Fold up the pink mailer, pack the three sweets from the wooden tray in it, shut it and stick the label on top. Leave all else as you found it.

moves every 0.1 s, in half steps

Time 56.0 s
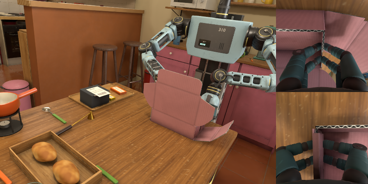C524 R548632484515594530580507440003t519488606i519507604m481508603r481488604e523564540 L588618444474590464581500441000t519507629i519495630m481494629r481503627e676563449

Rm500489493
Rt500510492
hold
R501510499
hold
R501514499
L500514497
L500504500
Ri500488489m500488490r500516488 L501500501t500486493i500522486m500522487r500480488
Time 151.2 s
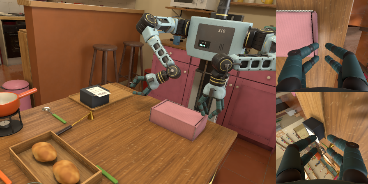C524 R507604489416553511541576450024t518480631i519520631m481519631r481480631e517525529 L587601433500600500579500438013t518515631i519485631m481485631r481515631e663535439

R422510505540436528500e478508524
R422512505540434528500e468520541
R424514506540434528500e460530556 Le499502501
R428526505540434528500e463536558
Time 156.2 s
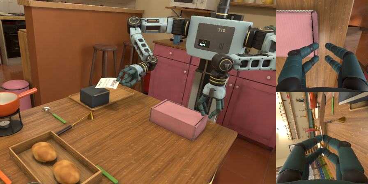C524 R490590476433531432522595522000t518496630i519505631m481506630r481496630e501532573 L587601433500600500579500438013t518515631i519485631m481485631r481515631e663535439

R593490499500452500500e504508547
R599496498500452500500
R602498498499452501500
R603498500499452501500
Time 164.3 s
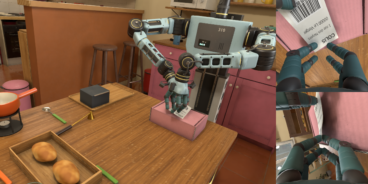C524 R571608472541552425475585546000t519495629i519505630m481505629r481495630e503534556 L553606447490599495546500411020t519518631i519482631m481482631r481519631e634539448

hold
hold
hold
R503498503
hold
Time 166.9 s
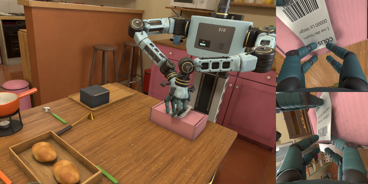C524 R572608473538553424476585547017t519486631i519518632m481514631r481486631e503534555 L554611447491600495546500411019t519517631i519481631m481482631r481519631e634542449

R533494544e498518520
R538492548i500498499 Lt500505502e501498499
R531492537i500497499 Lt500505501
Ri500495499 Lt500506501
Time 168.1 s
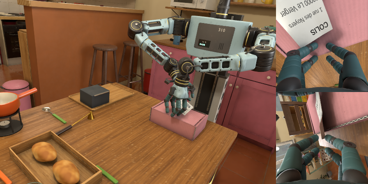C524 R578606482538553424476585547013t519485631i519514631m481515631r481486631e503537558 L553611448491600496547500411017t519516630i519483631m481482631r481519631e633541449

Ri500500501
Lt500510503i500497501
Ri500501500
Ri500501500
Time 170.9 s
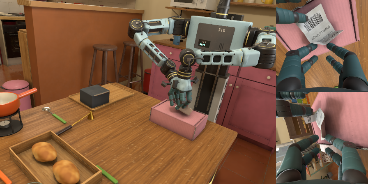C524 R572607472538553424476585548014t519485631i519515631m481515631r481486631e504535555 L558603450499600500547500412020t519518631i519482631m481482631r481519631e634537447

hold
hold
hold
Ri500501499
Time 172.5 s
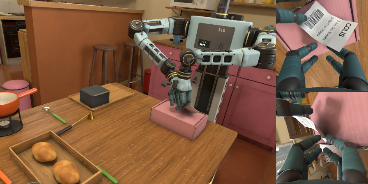C524 R573607472538553424476585548008t519491631i519516631m481509631r481493631e504535555 L558603450499600500547500412020t519518631i519482631m481482631r481519631e634537447

Rt500504500m500496500
Rt500504500m500496500
Rt500502499i500495499m500496498r500505498
Rt500510494i500481492m500483490r500519489
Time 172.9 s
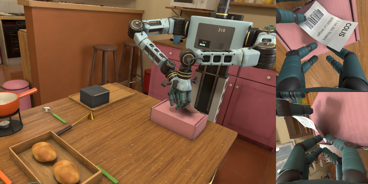C524 R573607472538553424476585548004t519495631i519515631m481508631r481494632e504535555 L558603450499600500547500412020t519518631i519482631m481482631r481519631e634537447

R501496501497500497500t500519488i500467481m500469479r500532477 L503496497t500499500i500501500m500501500r500499500
R496486502485496492500t500519487i500469480m500468477r500533475 L507482466501498501500t500495498i500508497m500509497r500491497
R490474502475492486500t500517490i500474484m500470480r500531478 L514466434503494503500t500497500i500503500m500503500r500497500
R482470502471486484500t500518489i500472482m500469477r500533475 L533462425509488508500t500493498i500511496m500512496r500489496
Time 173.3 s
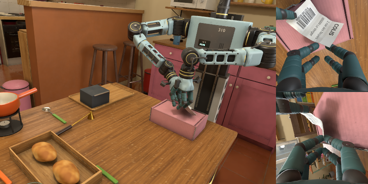C524 R572604472543544421480590540000t519498628i519509629m481506630r481496630e503539560 L559599444499600501548502413012t519515630i519486630m481486630r481514630e635536447

R480470501474478484500t500520487i500469478m500465473r500536471 L552468434512482514500t500500501i500499501m500499501r500501501
R470480500481472488500t500522484i500465474m500462468r500539466 L568476449515476516500t500496499i500507498m500508498r500492498
R457490499490466491500 L577484460518472519500t500503501i500496502m500495502r500504502e600502467
R445496498498462493500 L577490478521470519500t500500501i500499501m500500501r500501501
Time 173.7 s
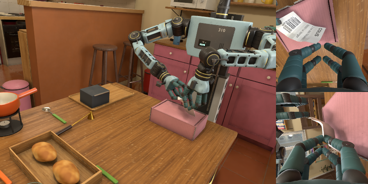C524 R567600471559533426481594528000t519499628i519508629m481506630r481497630e506554577 L569596435488599509559514421007t519513630i519489629m481490630r481511630e650536441

R447494495500458492500e529554507 L571498500522468517500t500494498i500509497m500509497r500491497
R453490489501456493500e517534472 L562506524523466516500t500499500i500501500m500502500r500498500
R457488488501454493500 L553510543525466514500t500491496i500514494m500514494r500486494
R458490489504454493500 L542512546522470512500t500501501i500499501m500500501r500501501
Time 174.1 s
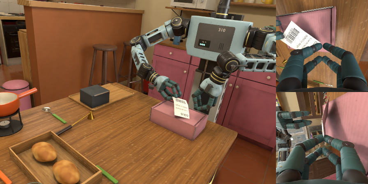C524 R559600470577531444478595523000t519499628i519508629m481506630r481497630e510562576 L579596439476595518571530436000t519508629i519495628m481494629r481507629e667538439

R458490489505454494500 L526508534t500494498i500508497m500510496r500491496
R458490489505454494500 Lt500503502i500496502m500498501r500502501
R460490488505454494500 L503502508503498500500i500495503m500495502r500504502
R466492490504460496500 Lt500503502i500494503
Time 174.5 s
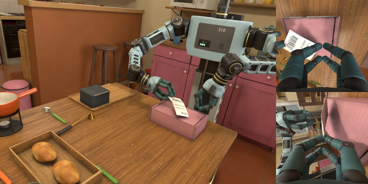C524 R553598468590529467476595520000t519499628i519508629m481506630r481497630e512562562 L581597442473594521574534442002t519510630i519492630m481492630r481509630e672539440

R480494495503474497500
hold
hold
hold
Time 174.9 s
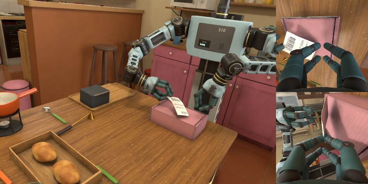C524 R551598468592529475476595519000t519499628i519508629m481506630r481497630e513562555 L581597443473594521574534442006t519511631i519489631m481489631r481511631e672539440

L501498501
hold
hold
Re508512497
R501498501501496501500e515518492
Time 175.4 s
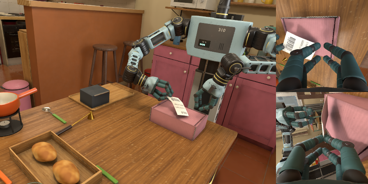C524 R551598468592529475476595519000t519499628i519508629m481506630r481497630e513562555 L581597442473594521574534442006t519511631i519489631m481489631r481511631e672539440

R501498499504484501500
R503496494508470500500
R504494490510460498500
R504494490513456498500 L500502503
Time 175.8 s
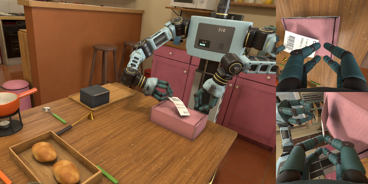C524 R551597467595529492473594519000t519499628i519508629m481506630r481497630e518563545 L581597442473594521574534442006t519511631i519489631m481489631r481511631e672539440

R505492491513458498500 L491510519
R510498498513462498500 L480522536
R507498501507468504500 L471530547
R504518501499476518500 L469538542
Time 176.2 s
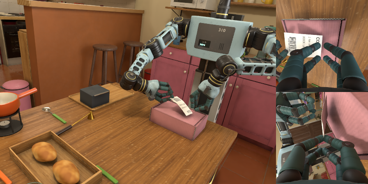C524 R551597466595528512470594519000t519499628i519508629m481506630r481497630e529556525 L578600447473594521574534442006t519511631i519489631m481489631r481511631e669541440

R503538500493484534500e518470468 L473540532
R503552503489488544500e470482516 L482530519
R502550507489492542500e449488535
R502534510491496527500
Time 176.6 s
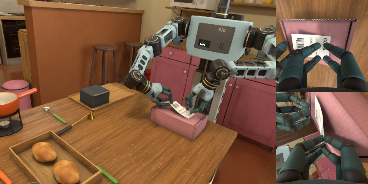C524 R551605466586548518450586512000t519499628i519508629m481506630r481497630e529552524 L575606450473594521574534442006t519511631i519489631m481489631r481511631e666544440

hold
hold
hold
hold
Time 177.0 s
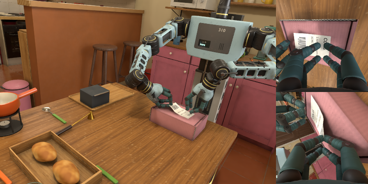C524 R551607466583553517445583510000t519499628i519508629m481506630r481497630e526552526 L575606450473594521574534442006t519511631i519489631m481489631r481511631e666544440

hold
hold
R502498504
hold
R500498506t500521485i500465472
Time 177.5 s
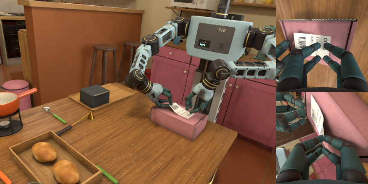C524 R551607466583553517445583510000t519499628i519508629m481506630r481497630e526552526 L575606450473594521574534442006t519511631i519489631m481489631r481511631e666544440

hold
hold
R502498504
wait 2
L496510502
L492524500
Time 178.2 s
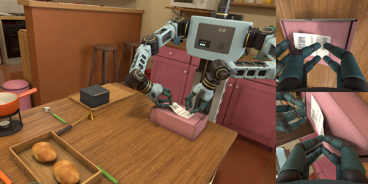C524 R551607466583553517445583510000t519499628i519508629m481506630r481497630e525552527 L574606450473594521574534442006t519511631i519489631m481489631r481511631e665544440

L490534502
L494538500
L497528500
Rt500519487i500468476m500465472r500536470
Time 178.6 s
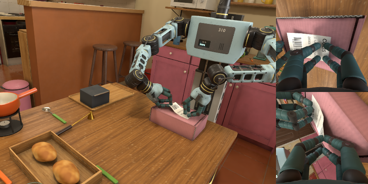C524 R551607466583553517445583510000t519499628i519508629m481506630r481497630e525552527 L573611450473594521574534442004t519510631i519489631m481489631r481509630e664546441

Rt500509495i500484491m500482490r500518489 L500510503
Rt500499500i500501500m500501500r500499500 Lr500504502
R501498501t500497500i500503500m500503500r500497500 Lt500503501r500505502
Rt500496500i500504500m500505500r500496500 Lr500506503
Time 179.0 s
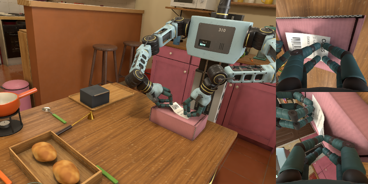C524 R551607467583553517445583510000t519497628i519510629m481508630r481494631e525552526 L573612450473594521574534442003t519509630i519489631m481489631r481507629e663546441

Rt500490501i500508501m500507500r500491500 Lt500504502r500507503
Rt500490502i500511501r500491500 Lr500508503
Rt500491502i500512502m500505501 Lt500505502
Rt500494502i500512502m500504501r500494500 Lt500505502r500509503
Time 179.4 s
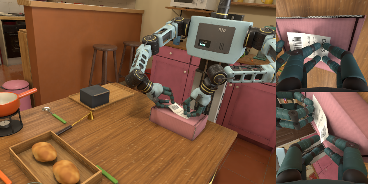C524 R551607467583553517445583510016t519487630i519519630m481514630r481486631e525552527 L573611450473594520574534442004t519509630i519489631m481489631r481508630e663546441

R501498501t500491501i500515501m500508500r500492500 L500510503
R504496501i500513500m500507500 Lt500505503r500509504
R507494501i500512500 Lt500506503r500510504
R507494501i500511500
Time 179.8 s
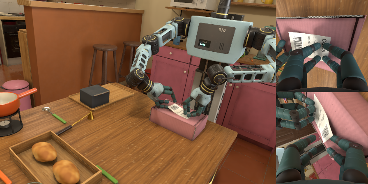C524 R552606467583553517445583509032t519479631i519527630m481521631r481479631e525552527 L573611450473594521574534442004t519510631i519489631m481489631r481509630e663546441

R507496501i500510501 Lr500511504
R504498501 Lt500506502
Lr500512504
Ri500505502 Lt500506502
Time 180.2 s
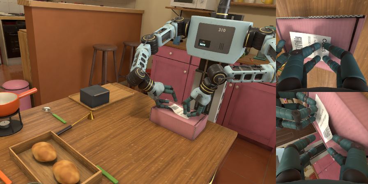C524 R553605467583553517445583509037t519478631i519531630m481522631r481478631e524551527 L573611450473594521574534442005t519510631i519489631m481489631r481509631e663546441

Ri500504502
Ri500503502 Lt500507502r500513504
hold
R500498503i500502501 Lr500513504
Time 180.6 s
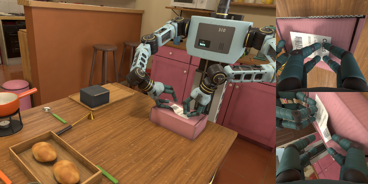C524 R553605467583553517445583509036t519478631i519530632m481522631r481478631e524551528 L573611450473594520574534442005t519511631i519489631m481489631r481510631e663546441

R497496506i500502501 Lr500513504
R495494509i500501500 Lr500514504
R491496510i500499500
R485496513
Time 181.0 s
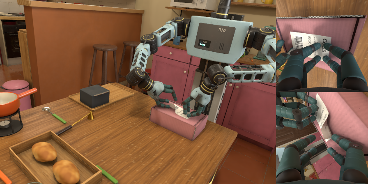C524 R552605467583553517445583509036t519478631i519530632m481522631r481478631e523551529 L573611450472594520574534442005t519511631i519489631m481489631r481509631e663546441

R482498514 Lr500515504
R486498512501500501500i500499499
Ri500495499
Ri500493499 Lr500515504
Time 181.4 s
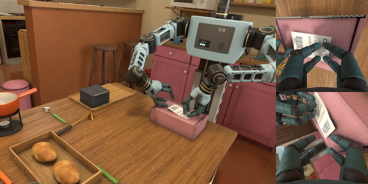C524 R550605469583553517445583509034t519478631i519528631m481522631r481478631e522551530 L573611450472594520574534441006t519512631i519489631m481489631r481510631e663546441

hold
hold
R500500500 Lt500506503r500516504
Lt500508503i500497500m500497500r500518504
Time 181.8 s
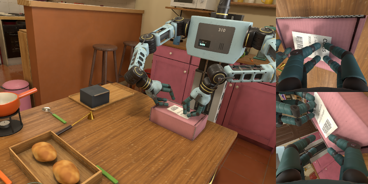C524 R550605469583553517445583510029t519478631i519523631m481522631r481478631e522551530 L573611450472594520573534441006t519511631i519489631m481489631r481510631e663546441

R480490519497504500500 L500500503495500490500t500509503r500519504
R453474546496508499500 L497484506488500481500t500509502r500519504
R431458573493518502500 L492482503479502473500t500509502r500519503e442466498
R429446590492528503500 L487486499476506470500t500504500e429466503
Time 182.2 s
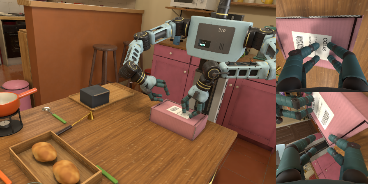C524 R542601476583554511445583511029t519478631i519523631m481522631r481478631e514549539 L572610450483598514576522439017t519520633i519486631m481486631r481525634e659544441

R438442595490536505500 L483494495473508470500t500496498r500505500e420474511
R449440597489540506500 L483498492473510470500t500494498r500490498
R455442594490542508500 L487512494479508478500t500494498r500486497
R459442590490542508500 L494528495488506486500r500487498
